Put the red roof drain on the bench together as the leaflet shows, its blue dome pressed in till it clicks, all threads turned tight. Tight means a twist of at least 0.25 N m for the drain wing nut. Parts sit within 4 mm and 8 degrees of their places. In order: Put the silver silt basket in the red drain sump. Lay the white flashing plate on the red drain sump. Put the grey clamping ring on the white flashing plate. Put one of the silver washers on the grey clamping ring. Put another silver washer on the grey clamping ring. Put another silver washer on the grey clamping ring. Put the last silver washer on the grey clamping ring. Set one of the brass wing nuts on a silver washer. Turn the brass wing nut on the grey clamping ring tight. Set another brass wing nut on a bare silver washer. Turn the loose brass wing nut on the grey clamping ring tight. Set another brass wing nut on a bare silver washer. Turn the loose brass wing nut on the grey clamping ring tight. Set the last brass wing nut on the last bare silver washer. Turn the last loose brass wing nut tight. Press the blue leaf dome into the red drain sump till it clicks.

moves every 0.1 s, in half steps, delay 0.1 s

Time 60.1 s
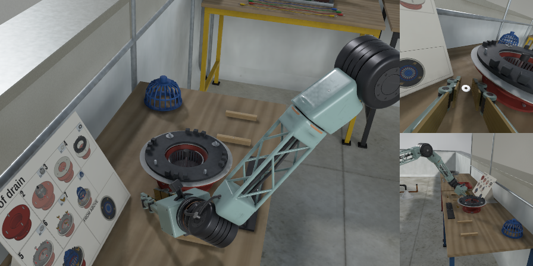C533 R480722508454546576586500552025e595597469

hold
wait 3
R500504500
R502500499
R505494492
R513488478
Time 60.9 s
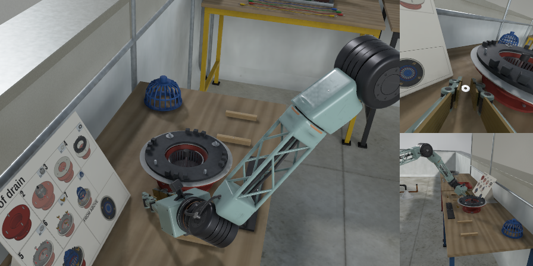C533 R480722508454545576586500552022e595597469

R525478457
R534472443
R537458437500496500500
R533440445500490500500
R524416472499478498500
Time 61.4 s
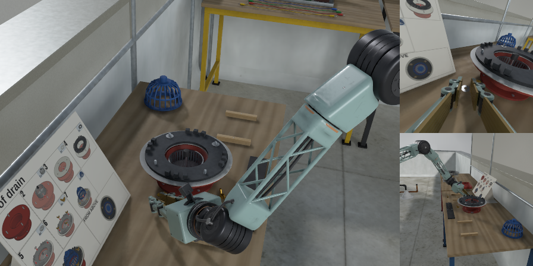C533 R487716497452545575585500553022e601590462

R510400498499468498500
R505400537499462498500
R501416561499460498500
R500446581499462498500
R501472589499464498500
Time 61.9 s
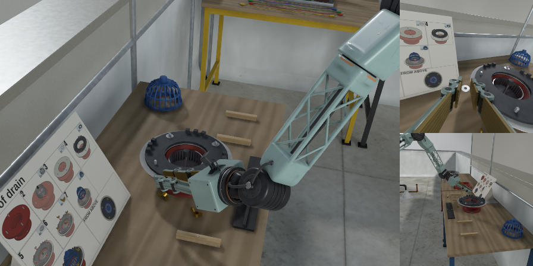C533 R490694499433545559566500575022e612561472

R502496587499466498500
R503506578499470498500
R502512557497476499500
R500516534499484498500
R499510515500492500500
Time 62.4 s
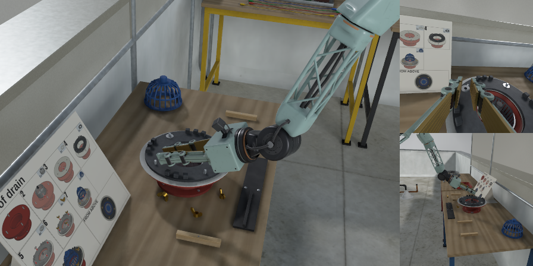C533 R490691518420546538543500590022e614549496

R500504504
R501500502500500500500
hold
hold
R492500503
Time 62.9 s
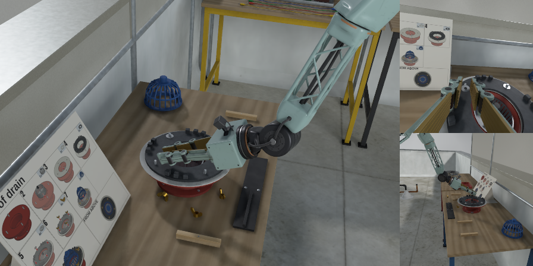C533 R491693520418546535539500592022e614549499

R481502507
R472506510
R467508514
R473508512
R485508506
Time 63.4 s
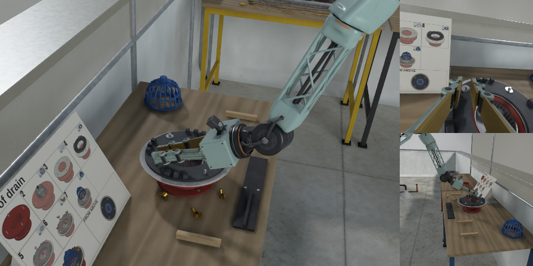C533 R486694522419546536540499592022e612552500

R496508500
R499514498
R500518500
R500514500500500500510
R502508499
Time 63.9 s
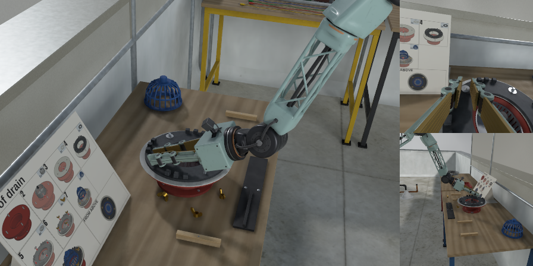C533 R483697523418546535540500592022e609555501

hold
hold
hold
hold
R500492500
R500480500
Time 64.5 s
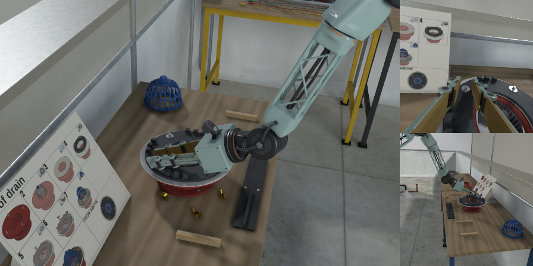C533 R484698523418546535540500592032e609556501

R501462502
R501450502
R500438500
R500436500499502498500
R504448505499510496500
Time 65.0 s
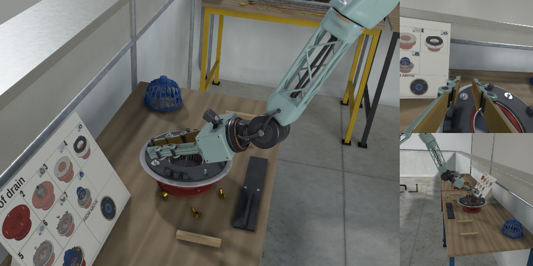C533 R484688523418546535539500592032e614549501

R506462511496518495500
R510482515495528493500
R512492521493536492500
R515502522490540491500
R518504525486544492500
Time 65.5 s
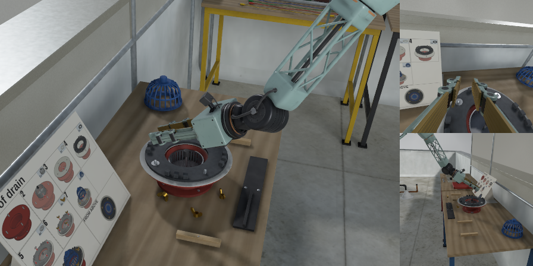C533 R486679526428551546555501584032e619543498

R521504528482546496500
R524506531476550498500
R526504535470552500500
R526506535465554504500
R527504537464554507500
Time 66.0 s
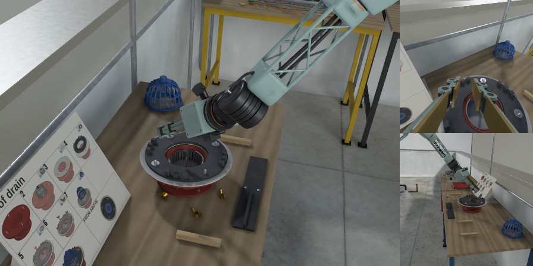C533 R491680534452564560583513554032e617546497

R527506537464554507500
R527504539462554508500
R525506538462554508500
R527504539462554508500
R525504538462554508500
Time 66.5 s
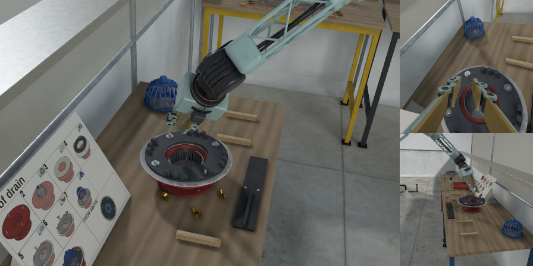C533 R498681543474580554596529503032e616546506

R527502539464556507500
R527504537464556507500
R527506537464556507500
R526504542464556507500
R527502539463556505500
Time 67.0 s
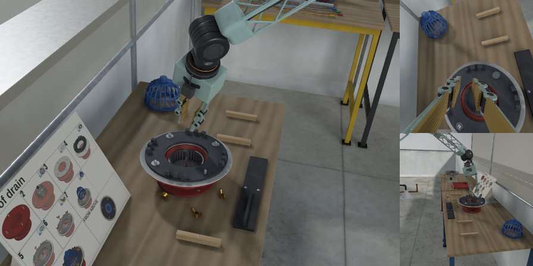C533 R504682552490593535581528448032e616545520

R527504539465556502500
R527502539465558502500
R527504539464558501500
R528504541466558500500
R528504541465556498500
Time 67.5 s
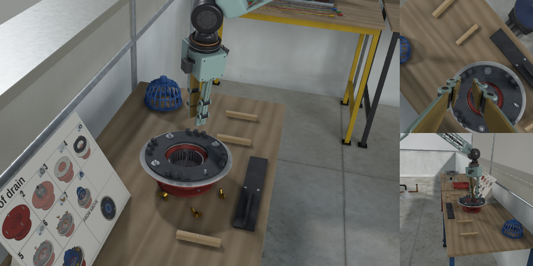C533 R511683561497600508543509410032e617545538

R527504539464558496500
R528504541466558495500
R527506539466558494500
R527504539465556492500
R525506538465556492500
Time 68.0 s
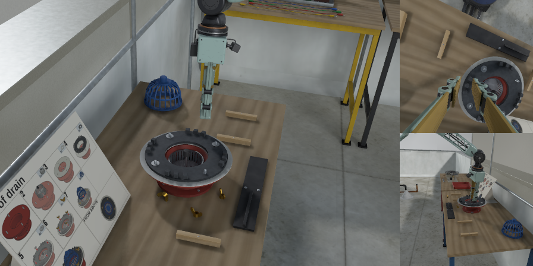C533 R518684571497598481492480402032e620546556

R523510534464556490500
R520518527464554488500
R513526519463552486500
R507538508461550482500
R503544503461548480500
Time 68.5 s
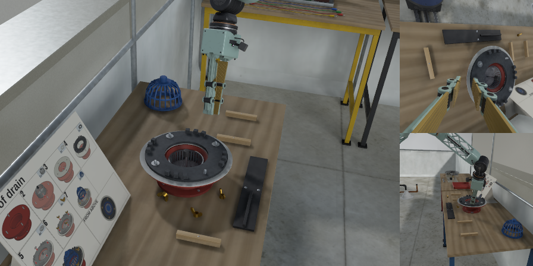C533 R523687578490589455446457428032e623551574

R500548500460548479500
R500548500458548479500
R500548500458548477500
R500548500459546477500
R500548500459544475500
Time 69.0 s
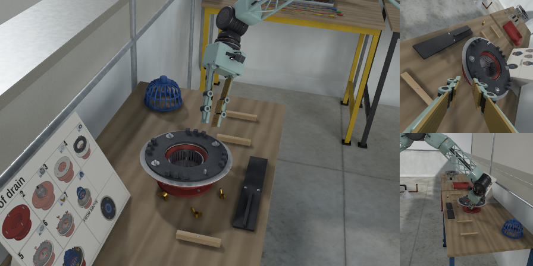C533 R523698579481572433415454475032e620566588

R501548497458544473500
R500550500455544472500
R502548499455542472500
R501548502458540473500
R500542500461536476500
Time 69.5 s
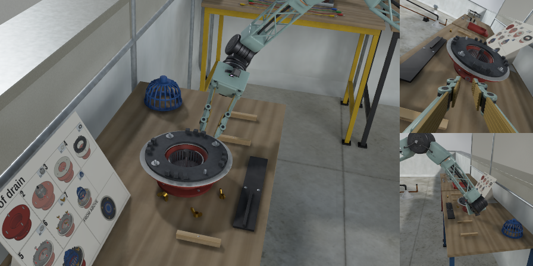C533 R523710578468551420406477524032e618582601

R499530498472526481500
R500522500480518486500
R502510499
hold
R500500500500500500500
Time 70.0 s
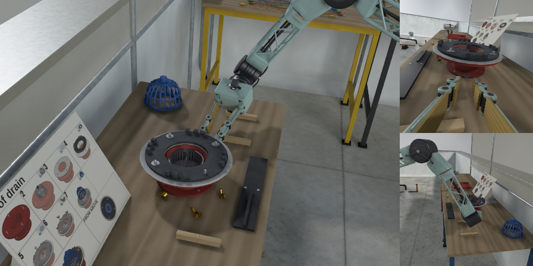C533 R523718579457538418411500546032e617592606

hold
R500500500
R497500491
R490500480
R480500465
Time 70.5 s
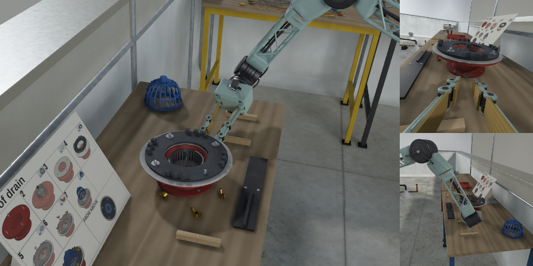C533 R522718578457537418411500546032e617592606

R473502450
R470506441
R470508441
R476508453500502500500
R483510466
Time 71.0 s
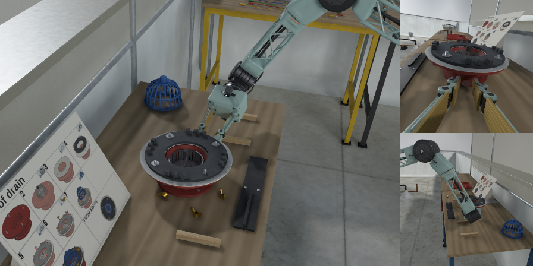C533 R516719566457538418411500546032e612592598

R491510482
R495510493
R499506498
hold
R499506498500500500488
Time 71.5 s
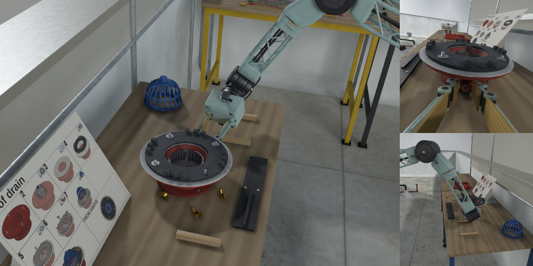C533 R514720561457537418412500547032e610593596

hold
hold
hold
hold
hold
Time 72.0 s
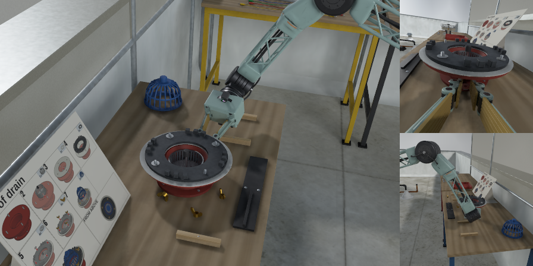C533 R513720562457537418411500547020e610594596

R501504497502500499500
R501500497
R503498503
R509492512
R516488531
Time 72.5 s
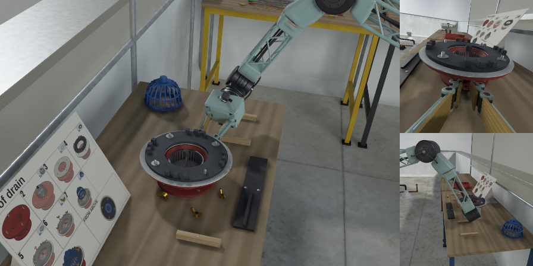C533 R514720561457538418412500547020e610593595

R522486543
R526488554
R530484559
R528472554
R524458549500500500530
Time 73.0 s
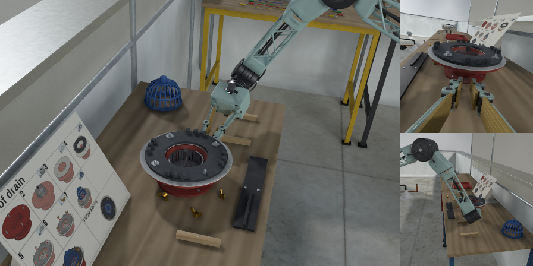C533 R519717572456538418412500547020e615590602

R522452541
R519454540
R517472534
R512488526
R506498515
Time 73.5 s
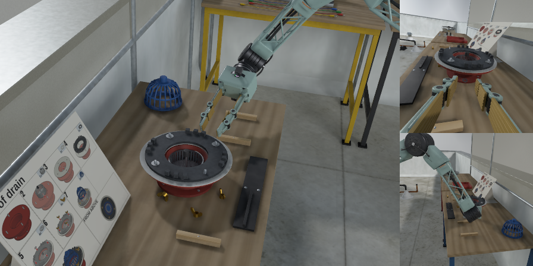C533 R525706583456538419412500547050e622583607

R502500506
hold
hold
R505500492498502501460
R514498480498506501460
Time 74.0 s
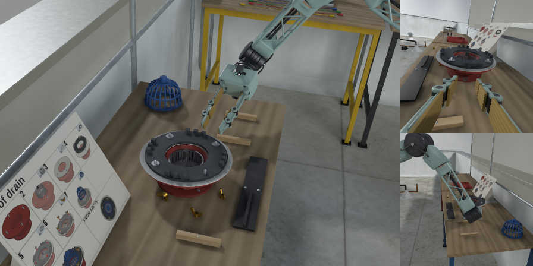C533 R526706585456538418412500547050e623584609

R525496459496514501460
R536492442497520503463
R547494425495524504500
R552494417495526504500
R555504412493528505500
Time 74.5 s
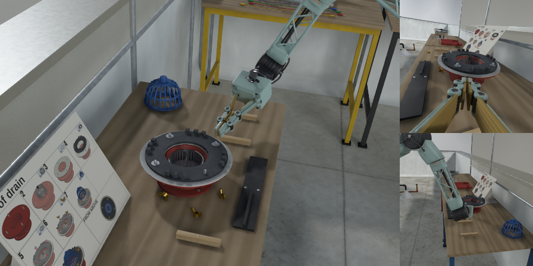C533 R533705574444534424419499559000e626573604

R555516412493528505500
R547534425492526503500
R536548442492522503500
R521548465492516503500
R512538481495510504500
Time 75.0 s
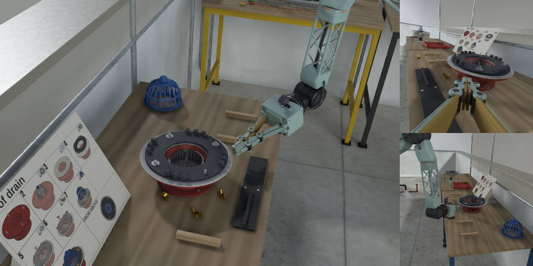C533 R546711554424528441438499579000e622570596

R504520492
R501508497
R500500500499498498500
hold
R497500499
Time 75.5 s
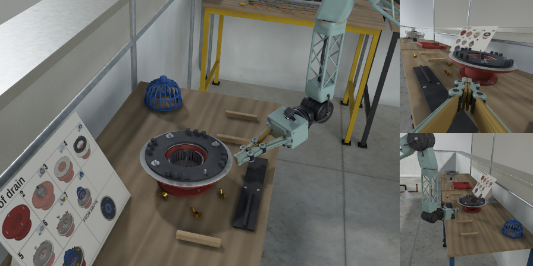C533 R547716552421525444442500582000e618577596

R488500502
R477500506
R461502510502500499500
R447506513
R438506517
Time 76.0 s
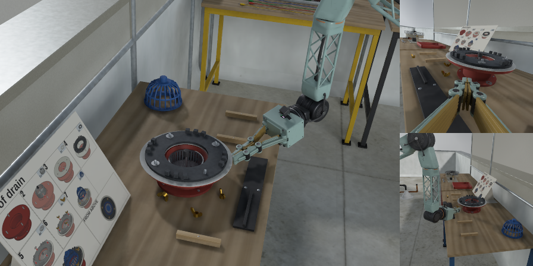C533 R543716553421526444442500581000e618577595

R434508518
R432508519
R432510519
R439508518
R448508515
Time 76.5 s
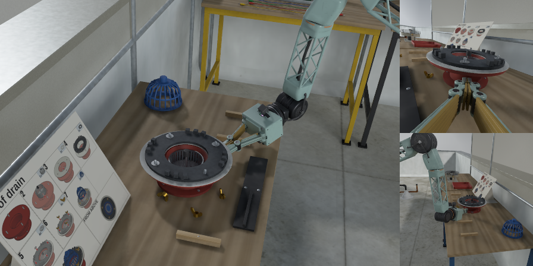C533 R526718557422526443441501581000e614581593

R459504511
R470504507
R482502504
R492504501
hold
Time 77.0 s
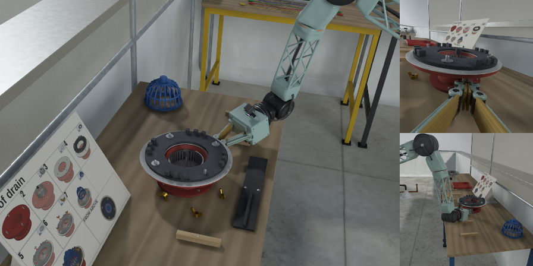C533 R516720559422526443441500581000e611585591

hold
hold
hold
R500502500
R500504500
R500506500
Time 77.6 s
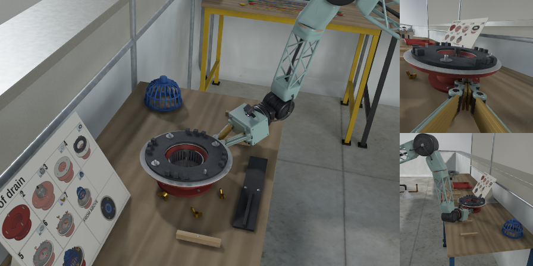C533 R516720560422527444442500581000e611584591

R500504500498500501500
hold
R502504499
R504506499
R508506497
R510506498
R512508498
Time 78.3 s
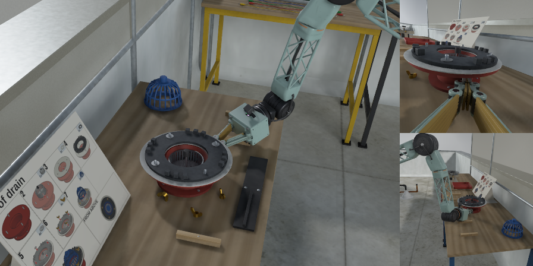C533 R516720559422528444442500581000e611583590

R512506498
R512506498497500503500
R518504496
R524504495497502503500
R531504493
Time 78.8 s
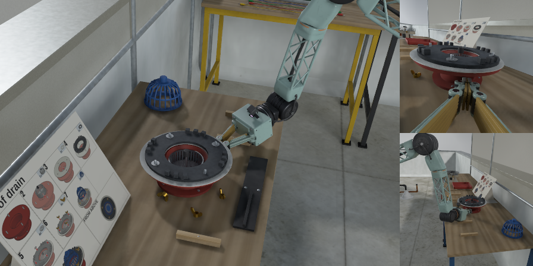C533 R519720559422527444442500581000e612583591

R533504492
R527502492
R521502494
hold
hold
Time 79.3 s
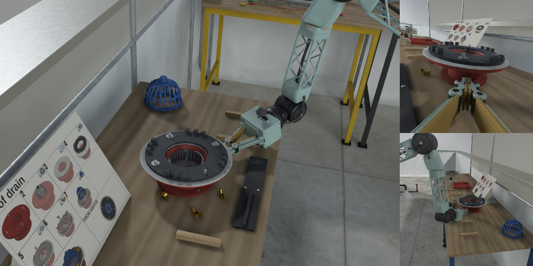C533 R526721557421527445443500582000e613582592

R500500500
hold
hold
R500498500
R500494500
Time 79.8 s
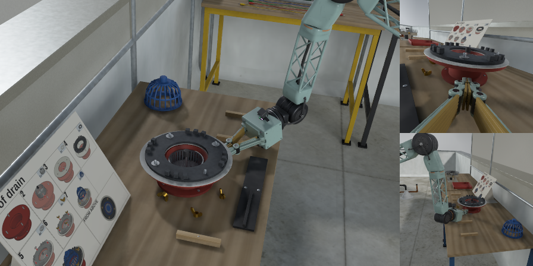C533 R527721557421526445443500582000e613583593

R506490498
R514488497
R531488493
R546488487
R560488482
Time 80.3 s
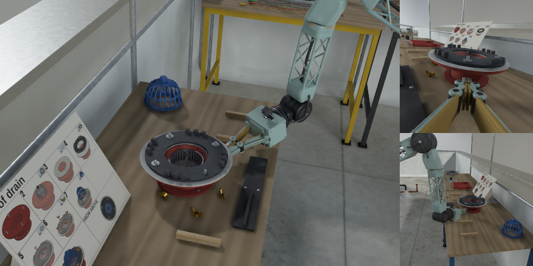C533 R531718556421526445443500582000e614580593

R564486483
R560474484499496498500
R549458488500494496534
R525438506505494492500
R500430528509492490500
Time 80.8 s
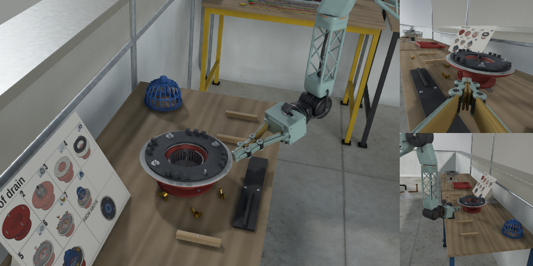C533 R545711552421528445443500582001e619572594

R474456552510490488500
R459498568510490486500
R461546561510492486500
R474572544508494488500
R488572519507498491500
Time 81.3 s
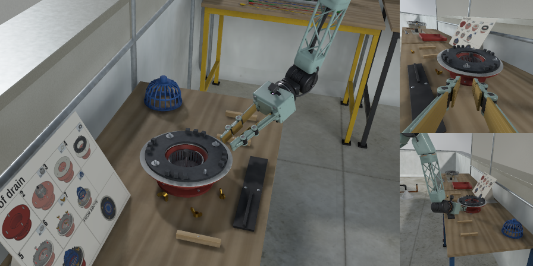C533 R539710565430541442437501577034e628561594

R496556506506500493500
R501528497
hold
R500500500
R500500500
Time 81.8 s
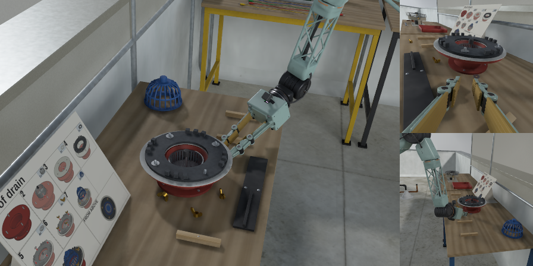C533 R538719567432545442436501577034e624568597

hold
hold
R500488500502500499500
R500472500502498499500
R498452505503496497500
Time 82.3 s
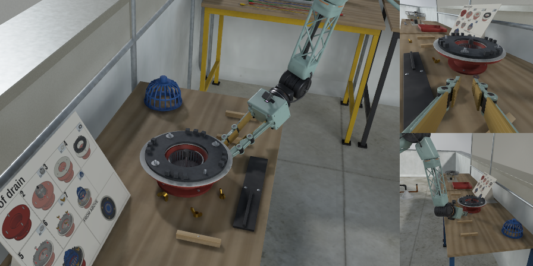C533 R538718567432545443436500577034e624567596

R492446512506496493500
R484460521508494493500
R478486527508492493500
R476526532505494492500
R479548529506496493500
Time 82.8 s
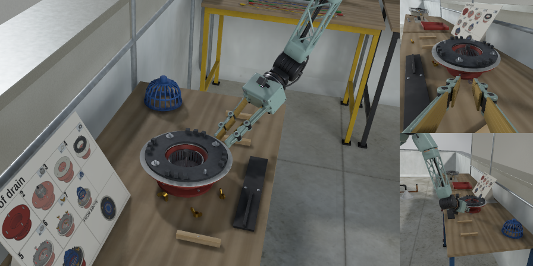C533 R534710572437552442432500573034e629558593

R484552521505498496500
R490536512504498499500
R498518505
hold
hold
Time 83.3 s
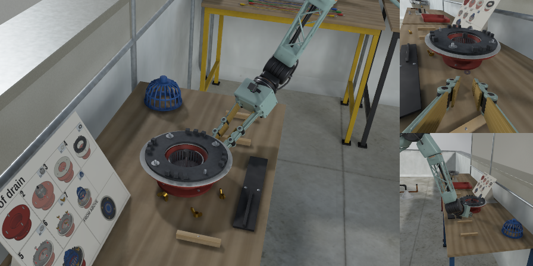C533 R532719575441555442430500571034e625566596

R500500500
R497500499
R491500493
R481500484
R468504471501502497500
